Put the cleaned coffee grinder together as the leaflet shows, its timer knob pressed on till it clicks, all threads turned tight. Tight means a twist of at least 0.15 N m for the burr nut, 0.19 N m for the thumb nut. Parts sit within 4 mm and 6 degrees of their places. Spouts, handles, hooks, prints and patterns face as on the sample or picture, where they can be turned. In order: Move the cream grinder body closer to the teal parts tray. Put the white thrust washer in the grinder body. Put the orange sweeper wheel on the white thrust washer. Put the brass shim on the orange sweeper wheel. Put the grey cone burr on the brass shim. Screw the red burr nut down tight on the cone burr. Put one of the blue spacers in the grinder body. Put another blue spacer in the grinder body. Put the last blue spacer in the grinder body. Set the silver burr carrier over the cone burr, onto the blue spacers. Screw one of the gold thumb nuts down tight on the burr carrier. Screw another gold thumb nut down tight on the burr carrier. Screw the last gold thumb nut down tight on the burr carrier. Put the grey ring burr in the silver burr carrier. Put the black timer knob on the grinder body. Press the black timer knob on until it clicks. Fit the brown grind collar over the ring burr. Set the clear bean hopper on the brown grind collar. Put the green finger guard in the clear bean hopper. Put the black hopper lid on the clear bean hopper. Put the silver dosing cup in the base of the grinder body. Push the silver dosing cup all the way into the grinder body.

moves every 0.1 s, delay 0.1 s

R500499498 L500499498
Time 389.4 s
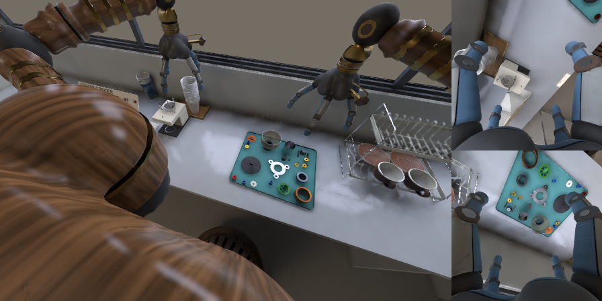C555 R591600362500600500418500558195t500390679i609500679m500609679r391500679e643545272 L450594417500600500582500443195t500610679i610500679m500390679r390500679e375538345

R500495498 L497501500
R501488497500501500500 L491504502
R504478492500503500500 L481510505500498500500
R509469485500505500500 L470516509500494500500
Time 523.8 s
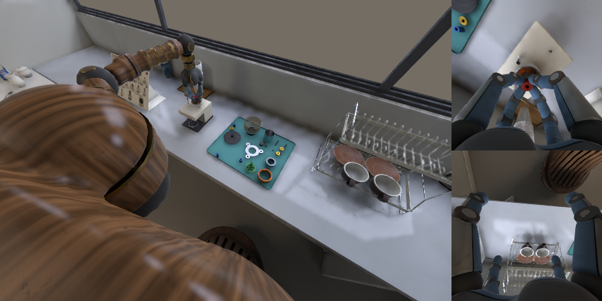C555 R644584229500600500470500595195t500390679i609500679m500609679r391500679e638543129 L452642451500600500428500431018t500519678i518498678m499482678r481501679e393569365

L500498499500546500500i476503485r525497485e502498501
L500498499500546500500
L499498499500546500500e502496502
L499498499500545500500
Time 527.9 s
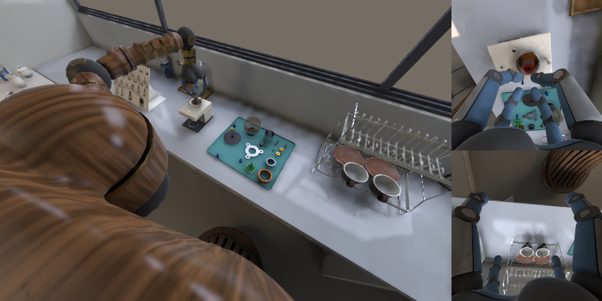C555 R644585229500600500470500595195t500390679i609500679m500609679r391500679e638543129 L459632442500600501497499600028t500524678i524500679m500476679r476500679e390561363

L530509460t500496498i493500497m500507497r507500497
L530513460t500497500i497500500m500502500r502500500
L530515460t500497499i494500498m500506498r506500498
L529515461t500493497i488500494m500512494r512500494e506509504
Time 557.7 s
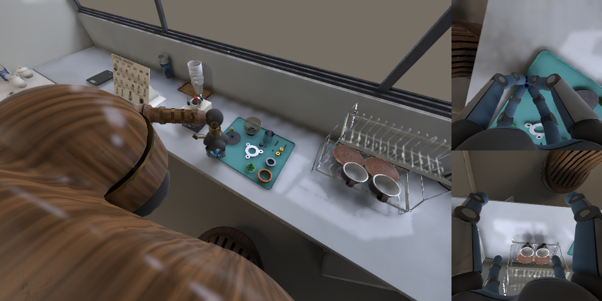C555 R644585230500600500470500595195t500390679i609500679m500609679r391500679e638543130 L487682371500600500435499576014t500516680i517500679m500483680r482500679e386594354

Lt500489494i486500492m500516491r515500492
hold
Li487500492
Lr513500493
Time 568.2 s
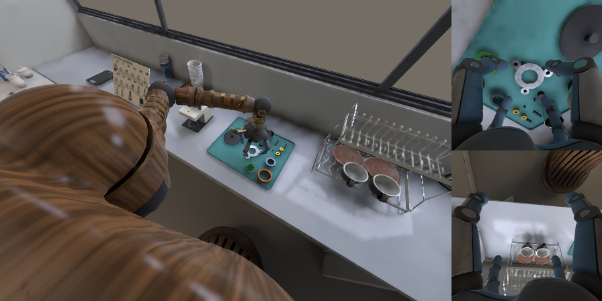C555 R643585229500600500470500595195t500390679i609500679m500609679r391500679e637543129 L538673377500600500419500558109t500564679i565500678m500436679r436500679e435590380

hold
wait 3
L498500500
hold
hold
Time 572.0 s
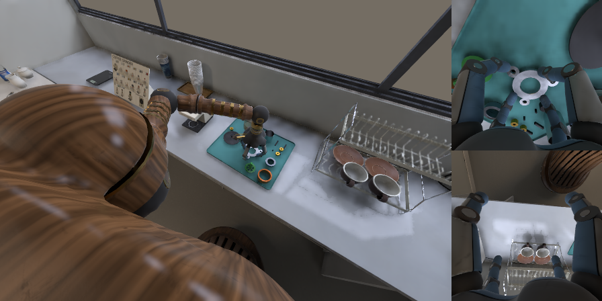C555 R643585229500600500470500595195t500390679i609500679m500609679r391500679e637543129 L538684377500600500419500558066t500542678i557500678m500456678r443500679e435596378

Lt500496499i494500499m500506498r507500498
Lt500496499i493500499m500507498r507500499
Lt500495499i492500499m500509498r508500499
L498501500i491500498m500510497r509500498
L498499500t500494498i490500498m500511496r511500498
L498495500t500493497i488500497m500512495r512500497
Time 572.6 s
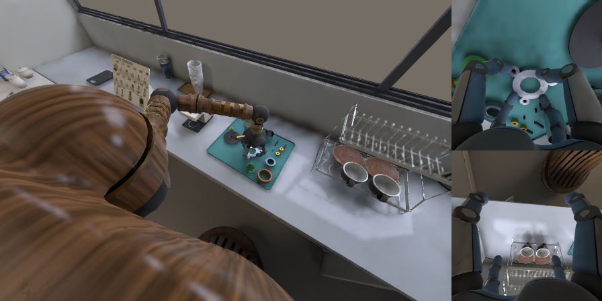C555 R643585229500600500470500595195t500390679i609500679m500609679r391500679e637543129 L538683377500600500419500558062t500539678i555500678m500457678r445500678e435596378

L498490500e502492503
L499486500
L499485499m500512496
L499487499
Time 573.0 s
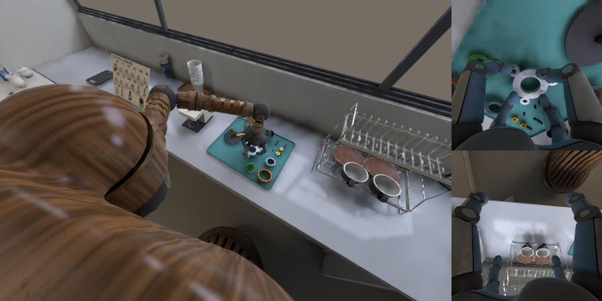C555 R643585229500600500470500595195t500390679i609500679m500609679r391500679e637543129 L538678377500600500419500558062t500539678i555500678m500458678r445501678e435593379

L499492500
hold
hold
L498493500
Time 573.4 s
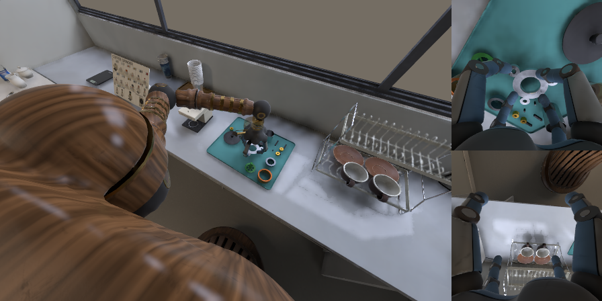C555 R643585229500600500470500595195t500390679i609500679m500609679r391500679e637543129 L538677377500600500419500558062t500539678i555500678m500458678r445501678e435592379

L497485501500501500500
L491476506500503500500
L484470511500506500500
L475471520500509500500e479476500
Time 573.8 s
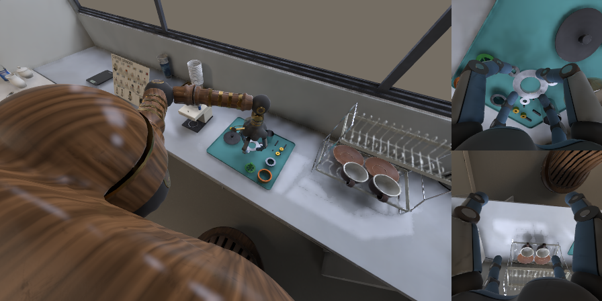C555 R643585229500600500470500595195t500390679i609500679m500609679r391500679e637543129 L534667380500600500422500562062t500539678i555500678m500458678r445500678e430587380

L467476526500511500500
L462479530500511500500
L461481531500512500500
L462482531500512500500e473483492
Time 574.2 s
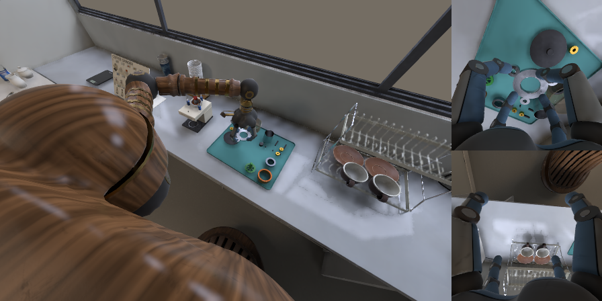C555 R643585229500600500470500595195t500390679i609500679m500609679r391500679e637543129 L520658393500600500434500575062t500539678i555500678m500458678r445500678e417578377

L462482530500512500500e473482491
L462482530500511500500e477485491
L462482530500511501500e479487491
L463482530501512501500e480485491
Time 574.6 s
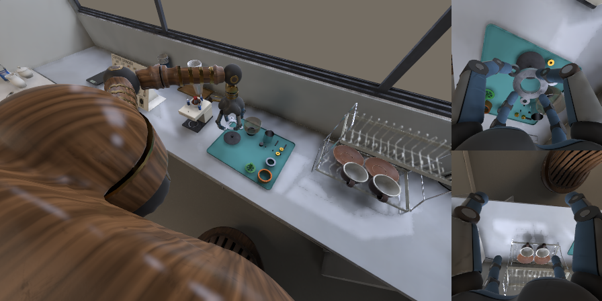C555 R643585229500600500470500595195t500390679i609500679m500609679r391500679e637543129 L503650406500600499449500586062t500539678i555500678m500458678r445500678e405571372

L463482530501512500500e482487491
L462481530500512500500e482488490
L462481531500512500500e486489492
L462482530501511500500e488487493
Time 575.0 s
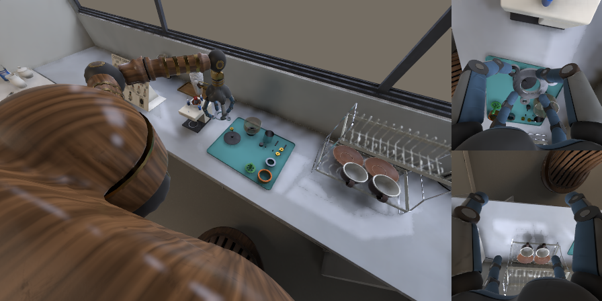C555 R644586229500600500470500595195t500390679i609500679m500609679r391500679e638543129 L487643420500600499466501594062t500539678i555500678m500458678r445500678e396566368

L463482529501511501500
L463480530501512501500
L463481530500512500500e495490496
L462482530500512500500e497490498
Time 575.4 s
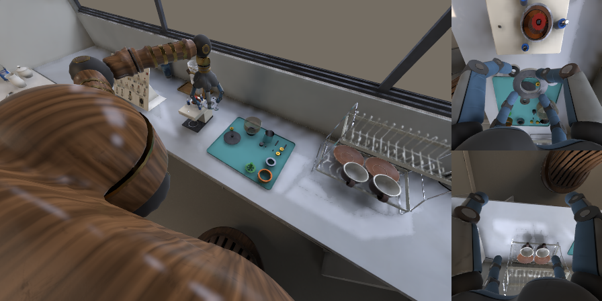C555 R644585229500600500470500595195t500390679i609500679m500609679r391500679e638543129 L470634434500600499484501599062t500539678i555500678m500458678r446500678e392561365

L463482529501512500500e497493498
L463485529501510500500e499494499
L464491528501509501500e501495500
L473503521501506501500e502503501
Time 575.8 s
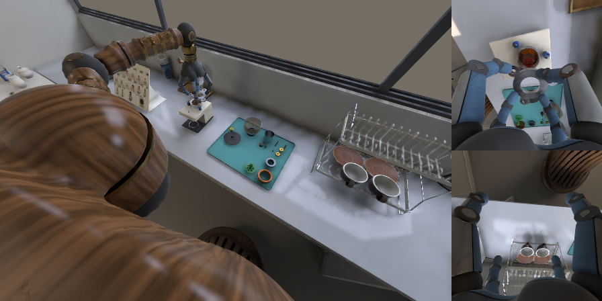C555 R644585229500600500470500595195t500390679i609500679m500609679r391500679e638543129 L454628447500600499500501600062t500539678i555500678m500458678r446500678e391558364

L484513513e502507501
L493516505
L498509501
L500502499
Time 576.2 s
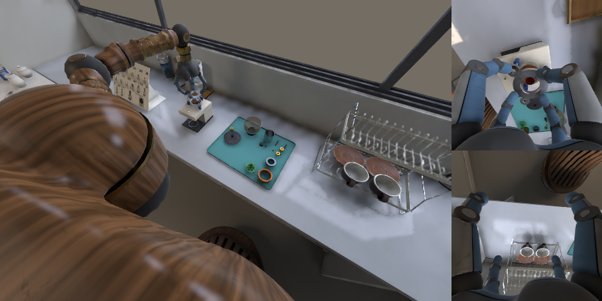C555 R644585229500600500470500595195t500390679i609500679m500609679r391500679e638543129 L449634451500600500502500600062t500539678i555500678m500458678r446500678e392561364

hold
hold
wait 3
L501499498
hold
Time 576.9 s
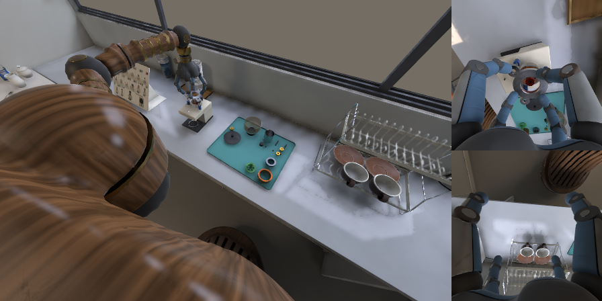C555 R644585229500600500470500595195t500390679i609500679m500609679r391500679e638543129 L449634451500600500502500600062t500539678i555500678m500458678r446500678e392561364

L501498498
hold
hold
hold
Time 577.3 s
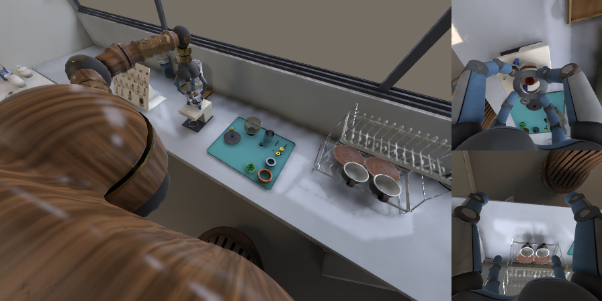C555 R644585229500600500470500595195t500390679i609500679m500609679r391500679e638543129 L450634451500600500502500600062t500539678i555500678m500458678r446500678e392561364

L499500498
L499502498500501500500
L500504498
L500504499
L500504499
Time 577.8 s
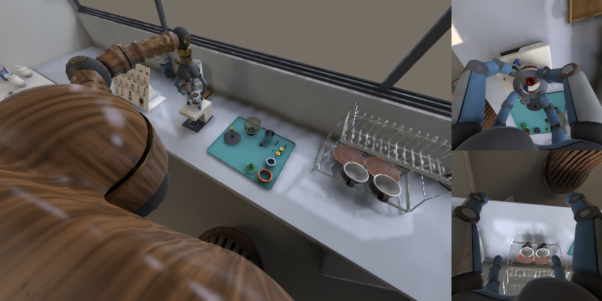C555 R644585229500600500470500595195t500390679i609500679m500609679r391500679e638543129 L450636451500600500503500600062t500539678i555500678m500458678r445500678e392562364

L500504499
L500504498
L499504499
L499504499
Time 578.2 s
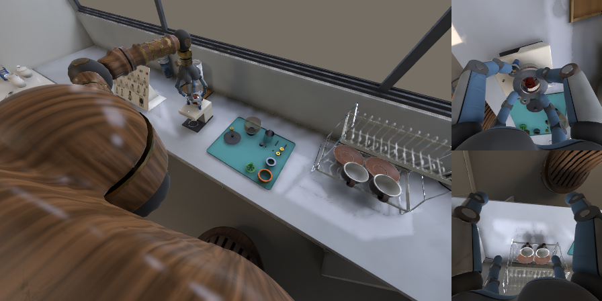C555 R644585229500600500470500595195t500390679i609500679m500609679r391500679e638543129 L450638451500600500503500600062t500539678i555500678m500458678r445500678e392564364

L500504499
L500504498
L500504498
L500504498
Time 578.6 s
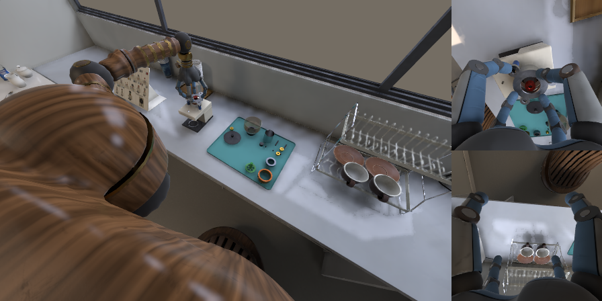C555 R644585229500600500470500595195t500390679i609500679m500609679r391500679e638543129 L450641451500600500503500600062t500539678i555500678m500458678r445500678e392565364

L500504499
L500504499
L500504499e502500501
L500503499
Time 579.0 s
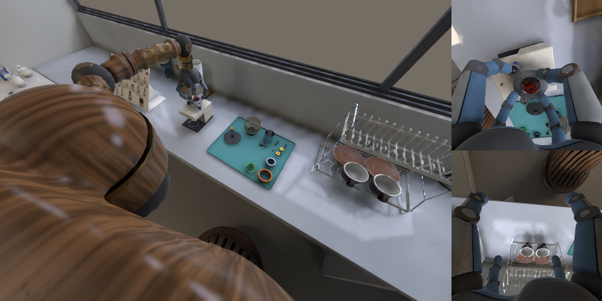C555 R644585229500600500470500595195t500390679i609500679m500609679r391500679e638543129 L450643451500600500503500600062t500539678i555500678m500458678r445500678e392566364

L500503499
L500503498
L500498499
L500498499
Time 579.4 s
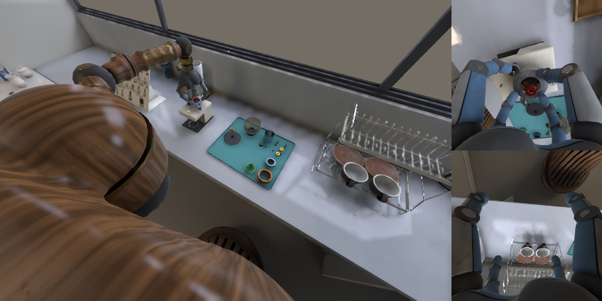C555 R644585229500600500470500595195t500390679i609500679m500609679r391500679e638543129 L450645451500600500503500600062t500540678i555501678m500458678r445501678e392567365

hold
hold
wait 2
Lt500494497i489499497m500511496
L500499499t500502500i494499499m500502499r506499499
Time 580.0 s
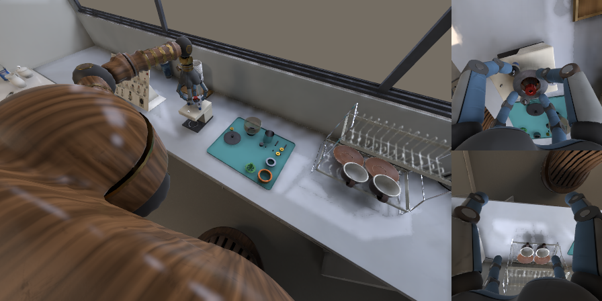C555 R644585229500600500470500595195t500390679i609500679m500609679r391500679e638543129 L450644451500600500503500600062t500539678i555501678m500458678r446501678e392567364

Lt500514501i500499500m500489500r499499500
Lt500519502i503499501m500484501r496499501
Lt500515501i504500501m500485501r495499501
Lr495500501
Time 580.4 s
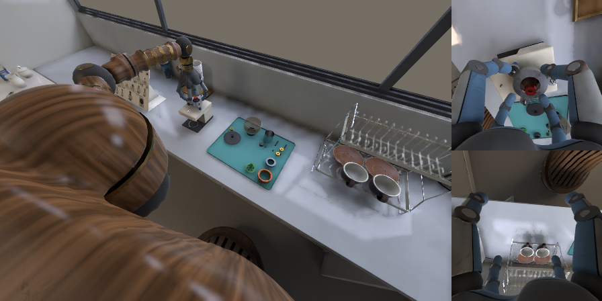C555 R644585229500600500470500595195t500390679i609500679m500609679r391500679e638543129 L450644451500600500503500600093t500557679i557500679m500445679r443500679e392567364

Lr498500500
hold
L500497498
L500492498
L501486498
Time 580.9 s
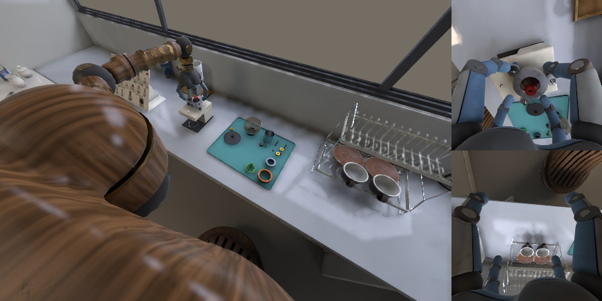C555 R644585229500600500470500595195t500390679i609500679m500609679r391500679e638543129 L450644451500600500503500600098t500559679i559500679m500442679r441500679e392566364

L505480496
L513477492500498500500t500495500i495500500m500504500r504500500
L527478485500494500500t500490500i490500500m500510500r510500500e506487505
L538483480500489500500t500488500i488500500m500512500r512500500e510488507
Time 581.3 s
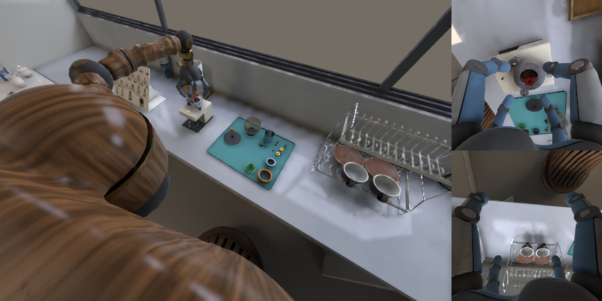C555 R644585229500600500470500595195t500390679i609500679m500609679r391500679e638543129 L454635449500600500500500600092t500556679i557500679m500444679r443500679e392562365

L544492477500481500500t500488500i488500500m500512500r512500500e511497508
L545501475499474499500t500488500i487500500m500512500r512500500e514503510
L545508475499472499500t500488500i487500500m500512500r512500500e517505511
L545511476500472500500t500488500i487500500m500512500r512500500e518507511
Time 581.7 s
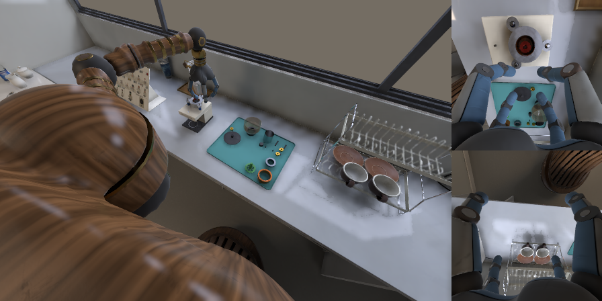C555 R644586230500600500470500595195t500390679i609500679m500609679r391500679e638543129 L473634439500600500469500595061t500539679i541500679m500459679r458500679e398562368

L544511477500472500500t500488500i487500500m500512500r512500500e522508513
L544511476499471499500t500488500i487500500m500512500r513500500e523508513
L545511476500471499500t500494500i493500500m500506500r511500500e525509513
L545511476500472500500t500496499i495500499m500506499r506500499e527509513
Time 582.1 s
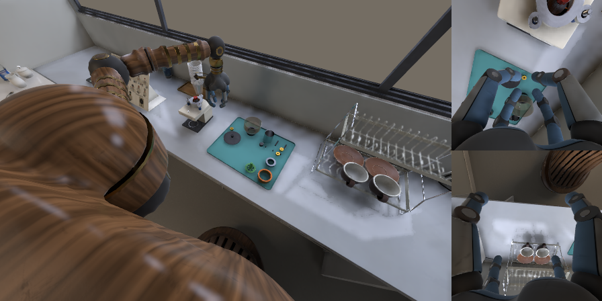C555 R644585229500600500470500595195t500390679i609500679m500609679r391500679e637542129 L494638428500600500431500572032t500524679i526500680m500473679r473500680e407564374

L544511476500472499500t500497499i494500498m500505498r504500498e527509512
L544512476500471499500t500499500i498500500m500501500r502500500e530512512
L544511477500471499500t500499499i497500498m500502499r502500499e532509512
L544512476500471499500t500501500i501500500m500501500r500500501
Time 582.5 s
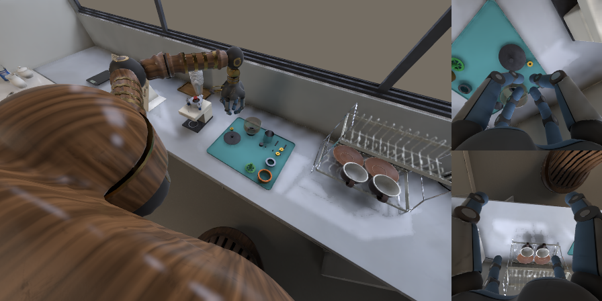C555 R643586229500600500470500595195t500390679i609500679m500609679r391500679e637543129 L514645418500600500407500536025t500522679i521500679m500477678r478500679e419568379

L544512476500471500500
L544511476500472500500m500501501e537512509
L544511477500472499500e539510508
L544511477500471499500e538511506
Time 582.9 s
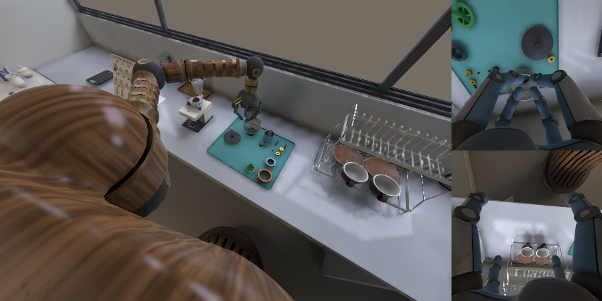C555 R643585229500600500470500595195t500390679i609500679m500609679r391500679e637543129 L534650408499600500400499492025t500522678i522500678m500478679r478500679e435573383

L543511476500471499500e541512505
L543511476500472499500e541513503
L543512477500472499500e542514501
L544512477500471499500e543514499
